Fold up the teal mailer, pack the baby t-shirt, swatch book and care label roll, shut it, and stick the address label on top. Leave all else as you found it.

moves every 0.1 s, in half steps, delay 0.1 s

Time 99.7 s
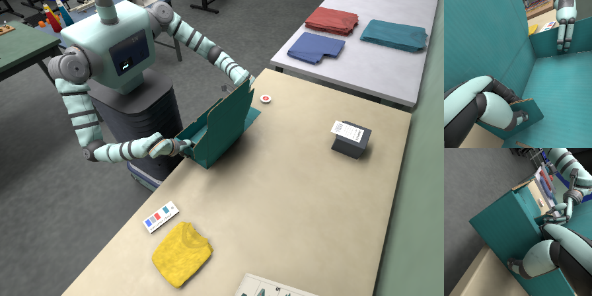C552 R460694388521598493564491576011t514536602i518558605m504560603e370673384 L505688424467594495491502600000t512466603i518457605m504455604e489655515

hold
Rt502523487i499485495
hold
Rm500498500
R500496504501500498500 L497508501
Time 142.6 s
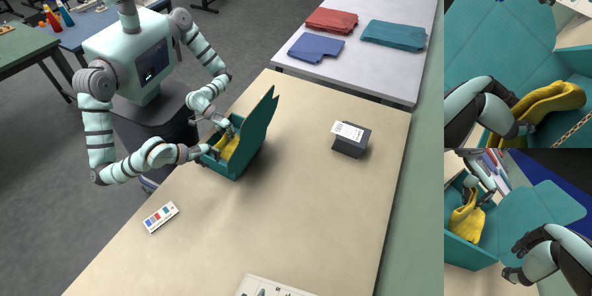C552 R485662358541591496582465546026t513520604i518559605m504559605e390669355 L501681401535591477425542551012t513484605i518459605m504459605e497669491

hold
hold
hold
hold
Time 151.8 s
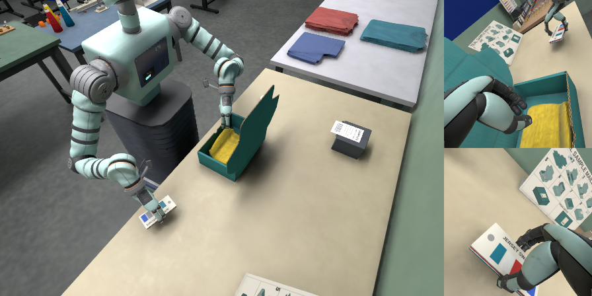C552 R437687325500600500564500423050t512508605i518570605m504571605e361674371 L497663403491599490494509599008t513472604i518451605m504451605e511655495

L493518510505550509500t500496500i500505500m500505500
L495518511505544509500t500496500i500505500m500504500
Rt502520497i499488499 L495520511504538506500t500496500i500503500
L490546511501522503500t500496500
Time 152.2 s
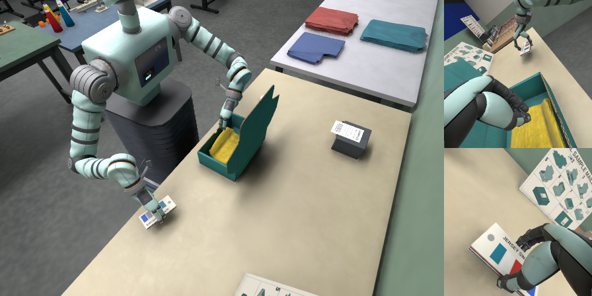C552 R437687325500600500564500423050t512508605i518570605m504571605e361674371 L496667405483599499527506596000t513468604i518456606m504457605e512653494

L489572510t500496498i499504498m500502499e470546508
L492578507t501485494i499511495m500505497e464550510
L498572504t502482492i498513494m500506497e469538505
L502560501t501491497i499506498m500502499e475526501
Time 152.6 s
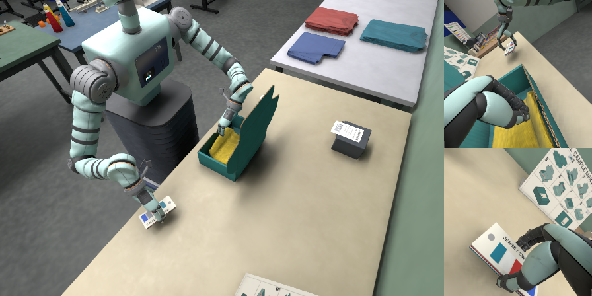C552 R437687325500600500564500423050t513508605i517570605m504571605e361674371 L494681406480598502539506592000t512465604i518459605m504459605e507660495

L503544499t501499500i497501500m500500501e481518498
L505528498e489510495
L508514497e494504493
L513506495t501498499i500502499m500499500e499498488
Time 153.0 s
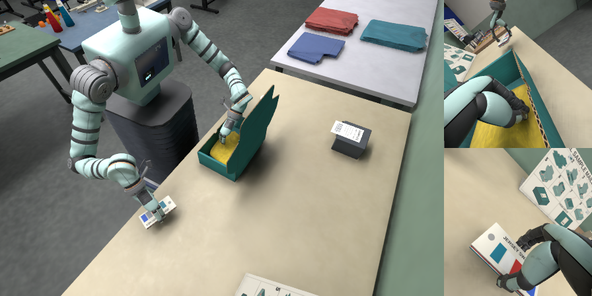C552 R437687325500600500564500423050t513508605i517570605m504571605e361674371 L494692406481598502539506592000t512464604i518458605m503460604e502665496

L519504493e501496487
L515494496t502486494i499509496m500502499
L507478499t504474487i498517491m501506497
L502450501500500500500t506469483i497519489m501509495
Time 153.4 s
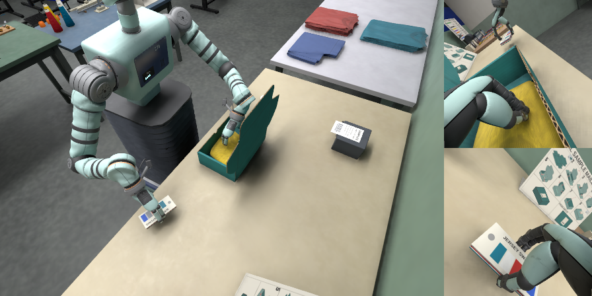C552 R437687325500600500564500423050t513508605i517570605m504571605e361674371 L497692404481598502539506592000t511465604i518461604m503460604e503664494

L498428504
L496412503t506473484
L498410504
L499444502t506477487i498514492
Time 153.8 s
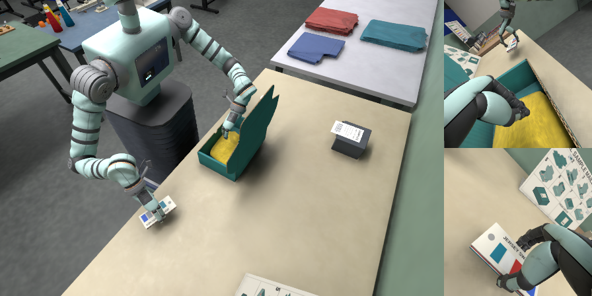C552 R437687325500600500564500423050t513508605i517570605m504571605e361674371 L497678404481598502539506592000t511459602i518464603m503459605e509657493

L499480502m501510494
Lt504484491i499509495m501507496
Lt503490495i500505498m500505498
Lt502496498i501501500m499503499
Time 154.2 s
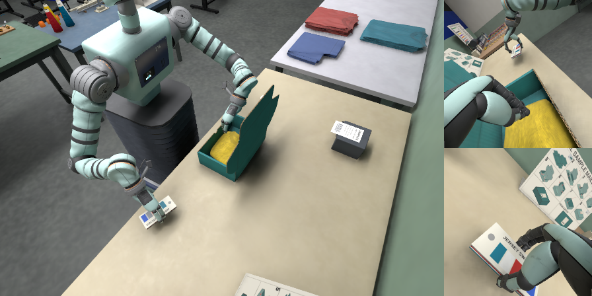C552 R437687325500600500564500423050t513508605i517570605m504571605e361674371 L497671404481598502539506592000t511459602i517463604m504458605e511653492

R502492505 L500498504t501503500i502498501m499500500
R518476517500498500500 L507496512500496500500t500504500i500497501
R538458536500496500500 L514492522501492498500t500502500
R555446552500494500500e560504471 L518490533499488497500i500499500e503506530
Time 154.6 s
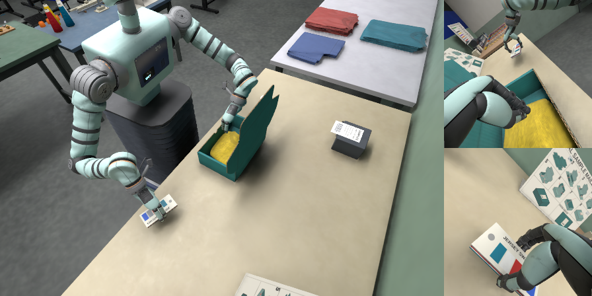C552 R439685327500600500565500424050t513508605i517570605m504571605e363674370 L498671405481598502538505592000t511462602i519461605m502458606e512653493

R568442563500492500500 L520490538499488497500e503508537
R574446568500492500500 L523490540500486496500
R577454572500492500500 L523490540500486496500
R577464576501490498500t500520497i500487499e598498484 L522490539499486497500i501497501
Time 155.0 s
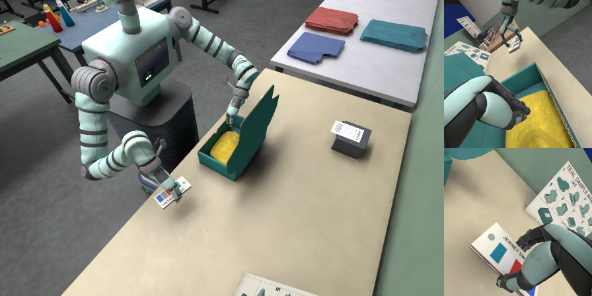C552 R454674339500600499568500427050t513508605i517570605m504571605e378674363 L503669412483599500529505596000t510463602i519462604m502458605e513654501

R578470579501490498500e602500499 L522490539499486497500
R580478579500492500500e601500510 L522490539499486497500
R579486581500492500500e596498521 L522490539500486496500i501497501
R579494581501490498500e588498528 L522490539500486496500
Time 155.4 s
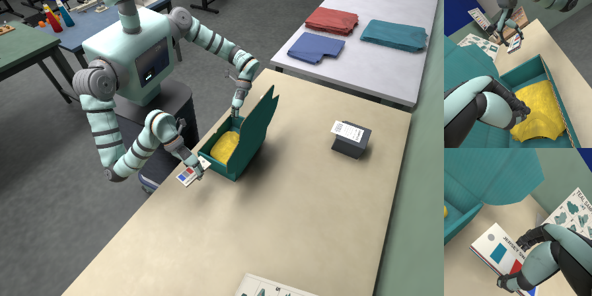C552 R472668356500600499573499432050t512508604i518570605m504571605e400673362 L508668420486599497518505598000t510463602i519462604m502458605e514653511

R579496581501490498500e582496532 L520488538499486497500t500501500m501501500
R576500582501490498500e578492532 L520488538499486497500i501498501
R576502582501490498500e572486530 L520490538502486496500
R576502582503492499500e569478528 L521490536502486496500
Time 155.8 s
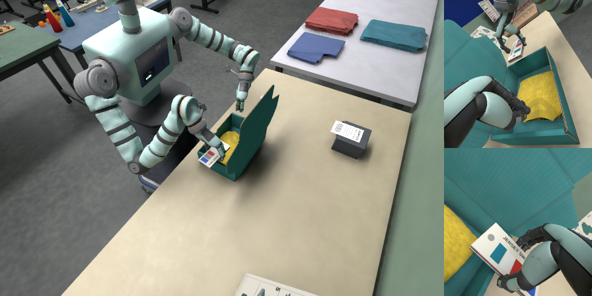C552 R490668374500600499578499437050t512508604i518570605m504571605e419673369 L513666429489599495508505600000t510463602i519461605m503458606e513652520

R575500580503492499500e568472525 L521488536499486497500
R566498571501492498500e560472522 L518490533499488497500
R555504561501492498500e546476515 L514492527499490497500
R530540534e510488494 L508494515501494498500
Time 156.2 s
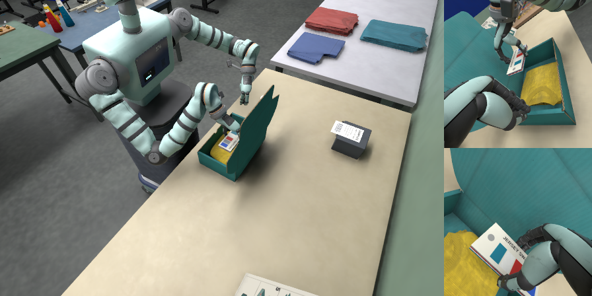C552 R507668391500600499582499442050t512508604i518570605m504571605e434668375 L518664436492599494497506600000t511463602i520459605m503458606e513651528

R507576508e475504473 Lt499500500
R497584496e467508471
R496576494
R495558496 Li499501500
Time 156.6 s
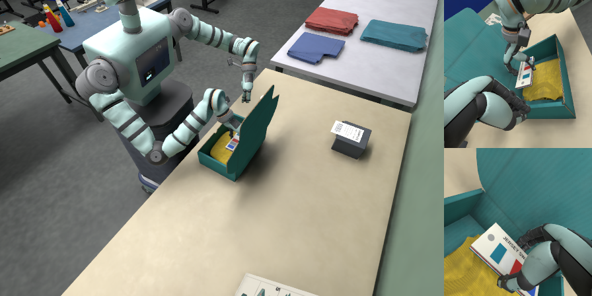C552 R511682396500600499583499444050t512508604i518570605m504571605e433667373 L520664438492600494495505600000t511463602i520459605m503458606e512650530

R496540498
R498524499
R498512499
R496504500
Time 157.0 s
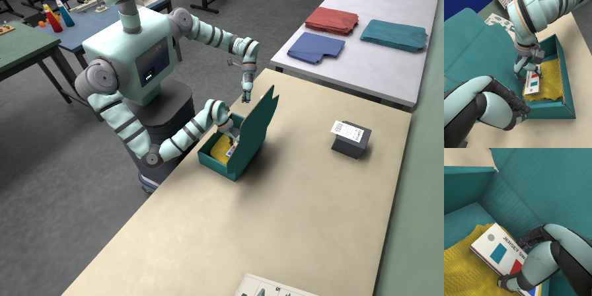C552 R511692396500600499583499444050t512508604i518570605m504571605e429669371 L520664438493600494495505600000t511463602i520460605m503458606e512650530

R496504500
hold
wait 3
L496496498
hold
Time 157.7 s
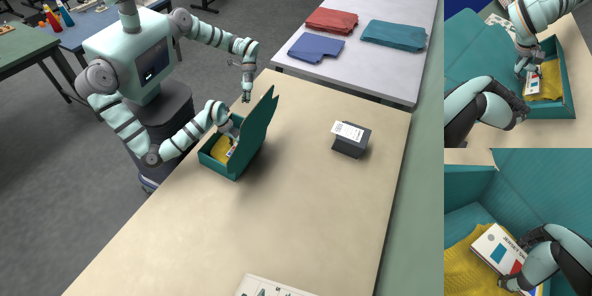C552 R511692396501600500583499444050t512508604i518570605m504571605e429669371 L520664438493600494495505600000t511463602i519460605m503458606e512650530

Rt502520498 L499498497
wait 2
Rt502515498i499490499m500494499 Li499501500
Rt500505500i500497500m500498500
Rt500499500i500501500m500501500
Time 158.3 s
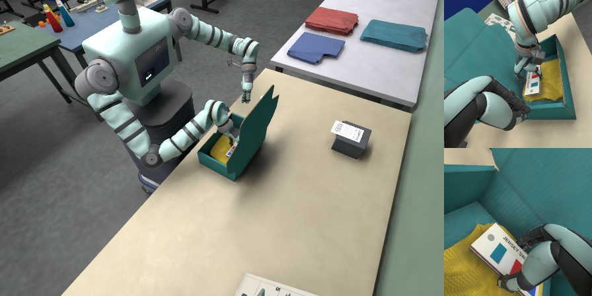C552 R511692396501600500583499444050t512508604i517570605m504571605e429669371 L520664438493600494495505600000t510463602i519459605m503458606e512650530

Rt500499500i500501500m500502500
Rt500498500i500502500m500502500
Rt500498500i500502500m500503500
Rt500493500i500506500m500506500
Rt500488500i500510500m500511500
Rt500487500i500507500m500511500
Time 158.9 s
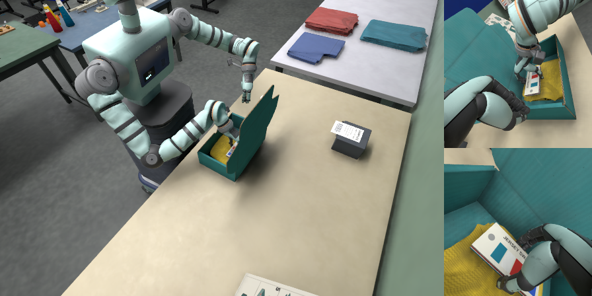C552 R511692396500600500583499444058t512506604i518576605m504576605e429669371 L520664438493600494495505600000t510464602i519460605m503458606e512650530

Rt501489499i500502500m500509500
R498502499t501494499m500507500
R498500499t501499500m500502501
Rt500506501i500498500m500497500
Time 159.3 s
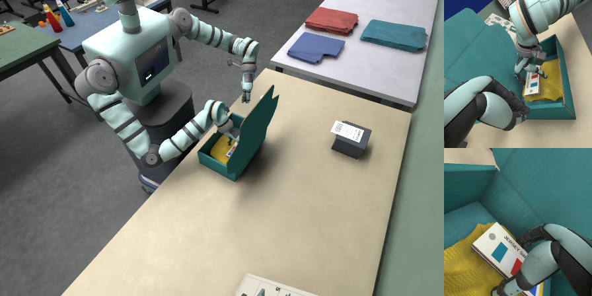C552 R511693396501600499583499444076t513494604i518581606m504584605e429669371 L519664438493600494495505600000t510464602i519460605m503458606e512650530

R498498499t500515502i500493501m500493501 Li501500500
R498494499t500522501i500488501m500490500
R496478498t501520501
R496460498t500494499i500506499m500503500
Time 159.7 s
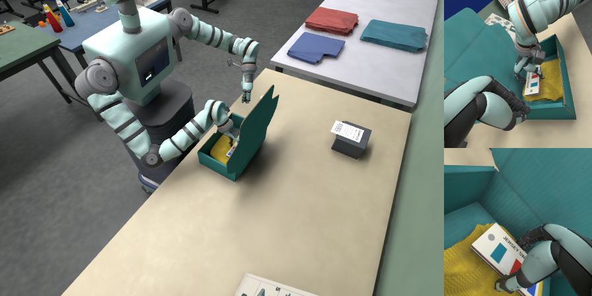C552 R511692396501600499583499444054t513508606i518573606m504576605e429669371 L520664438493600494495505600000t510464602i519460605m503458606e512650530

R497434501t500487498i500509498e522488506
R497416501t500485497i500509498
R499410502t500494499i500503500
R497418501t500499500 L498498504t499500500
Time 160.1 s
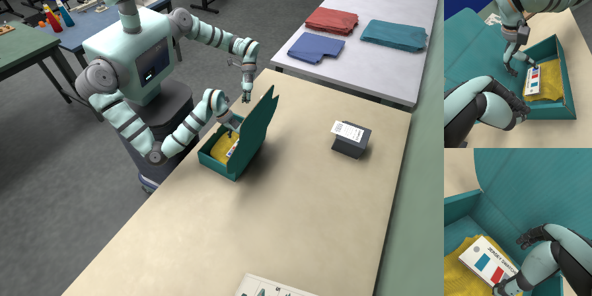C552 R511677395501600500583499444072t513497604i518582605m504581605e433667373 L520664438493600494495505600000t510464602i520460605m503458606e512650530

R498448499t500502501 L504502511t498511502i501492502m499490502
R498482499i500499500 L513506519501502498500t498529503i502473504m498470503
L519510526t498539501i501461502m500459500
L523512531501502498500t501535499i500466500m501469498
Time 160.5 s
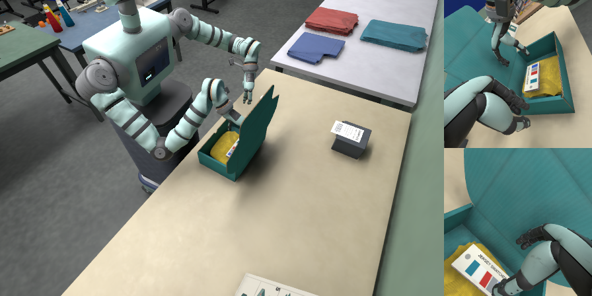C552 R511668395501600500583499444071t513497605i518581605m504581605e438666377 L522665441493600495496505600024t508480605i521447608m502440609e512650532

L526512534501504498500t502521498i498476497m502483497
L526512534i498486497m501493498e487508518
L524514533501502498500t502503500
L524514533502502496500
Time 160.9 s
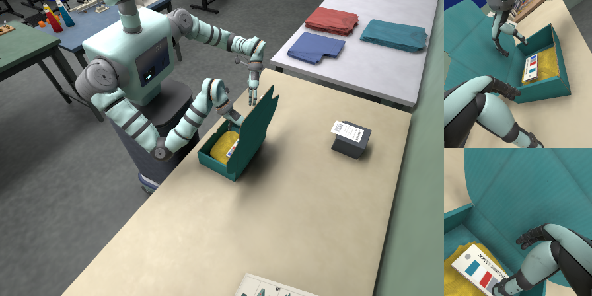C552 R511668396501600499583499444070t513498605i518581605m504581605e438666377 L528669449494600495498505600078t510508604i519418607m503415606e509651538

L526514534502502496500i499497499
L526514534504504497500t501499500
L526512534
L526514534501502498500t501499500
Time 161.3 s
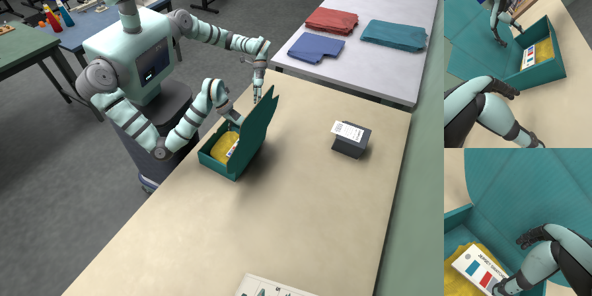C552 R511668396501600499583499444070t513498605i518581605m504581605e438666378 L534672456496600496500504600079t511508604i518417606m503414606e507651542

L524514533502504496500
L524512533
L524512533502502496500e493506506
L524512533502504496500e492508503
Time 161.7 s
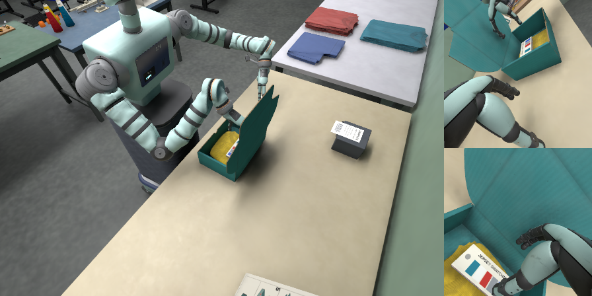C552 R511668396501600499583499444070t513498605i518581605m504581605e438666377 L541676464497600497502503600078t512507604i518417606m503414606e505651546

L526514534
L526512534501502498500
L524514533504502497500
L524514533504502497500
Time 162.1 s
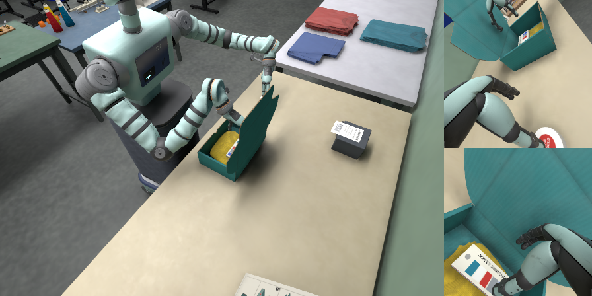C552 R511668396501600499583499444070t513498605i518581605m504581605e438666377 L547680472498600498505502600079t512507604i518416606m503414606e503652548

L523510531501502498500
L518508524501502498500
L507504512501502498500
L501498503
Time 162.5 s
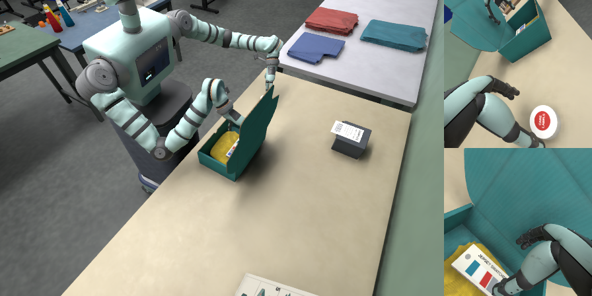C552 R511668396501600499583499444070t513498605i518581605m504581605e438666377 L552683478499600499506501600079t512507604i518416606m503414606e502651549

hold
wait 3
R496496500
R495496497
hold
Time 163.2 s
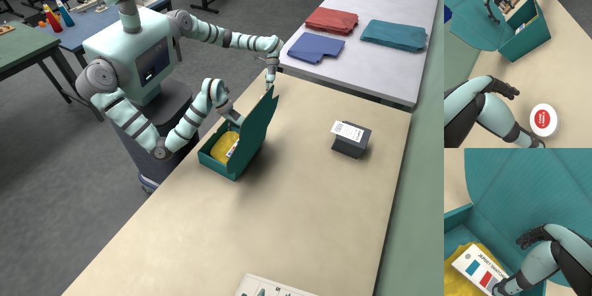C552 R511668396501600499583499444070t513498605i518581605m504581605e438666377 L552683478500600499507501600079t512507604i518416606m503414606e502651549

hold
hold
L493528501
L491556500t501497501m500502500
L493556501t501496501m501500500
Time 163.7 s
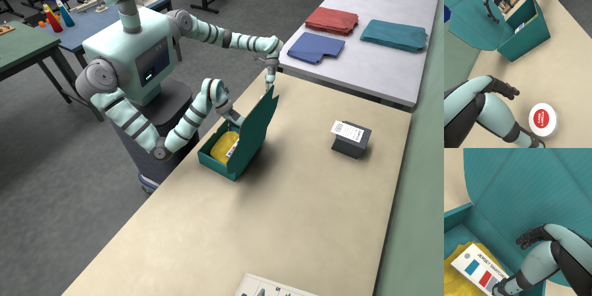C552 R511668395501600499583499444070t513498605i518581605m504581605e438666377 L552686478500600499507501600079t512507604i518416606m503414606e501652548

L496544500t501491501i500501500m500502500
L496530498t500496500m500504500
L496518498t500497499i500501499
L498508499t500498500i500498499m500504500
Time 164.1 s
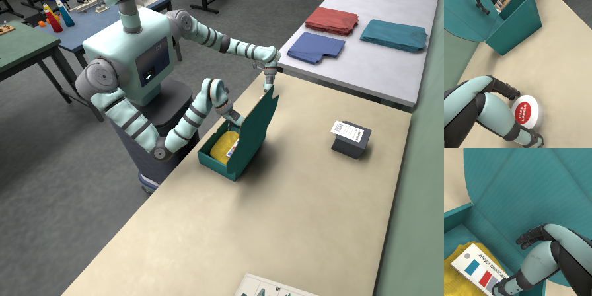C552 R511668395501600499583499444070t513498605i518581605m504581605e438666377 L551697478500600499507501600069t513500605i518419607m503416606e499658547

L497500501t500496500m500505500
Lt500495500i500497498
Li500497498m500505500
Lt500495500i500492498m500505500
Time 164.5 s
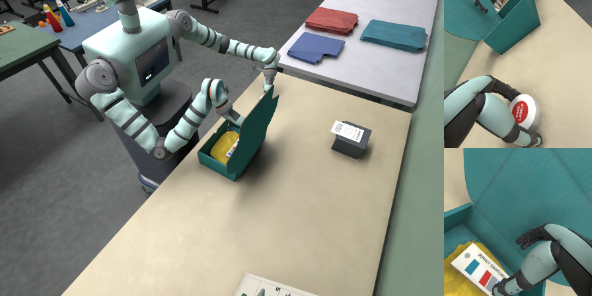C552 R511668395501600499583499444070t513498605i518581605m504581605e438666377 L551698478500600499507501600065t513498605i517420607m503421605e498658546

Lt500495500m500505500
Lt500494500m500505500
Lm500505500
Lt500494500m500505500
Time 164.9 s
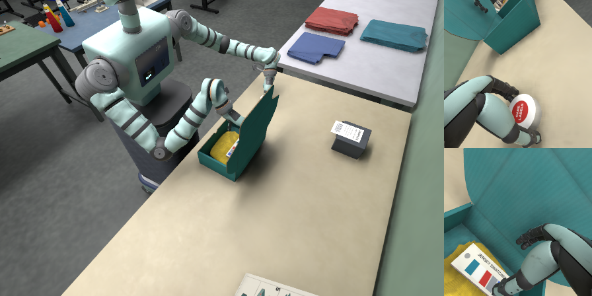C552 R511668395501600499583499444070t513498605i518581605m504581605e438666377 L551698479500600499507501600064t513496604i517413605m503425605e498658546

Lm500505500
L498498499t500494500m500505500
L498488499m500505500
L498474499i500503501m500501500
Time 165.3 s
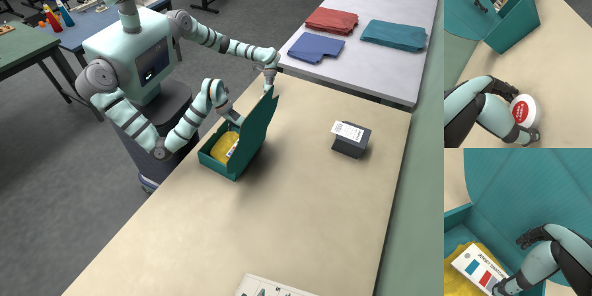C552 R511668395501600499583499444070t513498605i518581605m504581605e438666377 L551698479500600499507501600060t513494604i517413605m503429605e498658546

L498448499t500488499i500508502m500503499e512484503
L496434498t501481498i500512503m500506499
L496454500i500511502m500508499
Lt500484498i500508501m501512498
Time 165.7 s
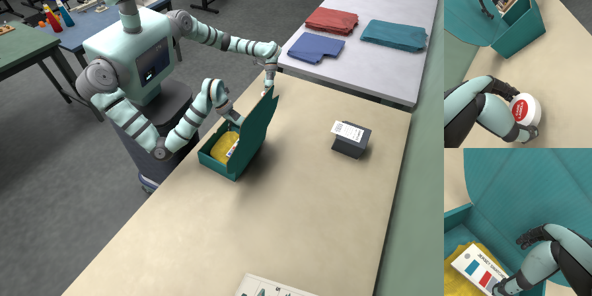C552 R511668395501600499583499444070t513498605i518581605m504581605e438666377 L551690478500600499507501600054t513490604i517418606m503428605e500654548

Li500506501m501514498
Lt500484497i500505500m501515497
R495498497500498500500 L496494494m500514498
R485498491498494499500 L481484474500502500500
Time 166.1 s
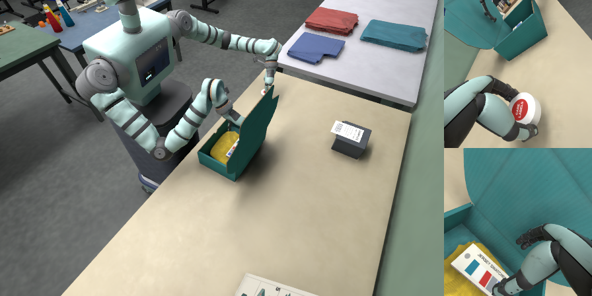C552 R511668395501600499583499444070t513498605i518581605m504581605e438666377 L551687479500600499507501600049t514488604i518424608m503427605e501653549

R475496484499488497500e475498464 L465472448500504500500
R465496475498482495500 L450464428500504500500
R462494469498478495500 L442458413500506500500
R461492466497476496500 L440458408500508500500e529502452
